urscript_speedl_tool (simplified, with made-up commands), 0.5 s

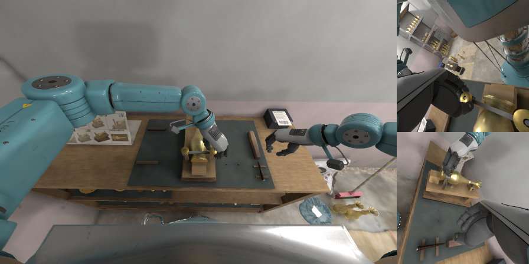R 291 441 252, 0 100 0, -76 0 65, 16, tips 16 31 124, 24 62 125, 7 62 125. L 56 435 249, 0 98 18, -78 -11 61, 22, tips 17 -28 124, 24 -64 125, 6 -65 125. Base. Head 0 52. Camera 643, 0 79 61, 100 0 0

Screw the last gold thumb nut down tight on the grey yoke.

right: speedl(in_tool([0.000, 0.000, 0.000, 0.00, 0.00, 0.00]), a=5)
right: rq_move(212)
right: set_thumb([0.000, 0.000, 0.000])
right: set_index([0.000, 0.000, 0.000])
right: set_middle([0.000, 0.000, 0.000])
left: speedl(in_tool([0.000, 0.002, 0.000, 0.02, 0.00, 2.13]), a=5)
left: rq_move(236)
left: set_thumb([0.000, 0.000, 0.000])
left: set_index([0.000, 0.000, 0.000])
left: set_middle([0.000, 0.000, 0.000])
set_base([0.000, 0.000, 0.000])
set_head([0.00, 0.00])
